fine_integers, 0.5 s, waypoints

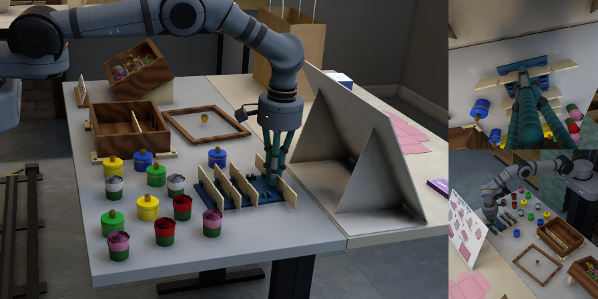R 706 -137 830, 0 0 -100, 55 -83 0, 9. Base. Camera 231 -1197 1435, 28 86 -42, 96 -29 5
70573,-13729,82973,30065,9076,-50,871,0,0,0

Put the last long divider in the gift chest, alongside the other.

70214,-13333,89501,30064,9072,-31,0,2,-1,0
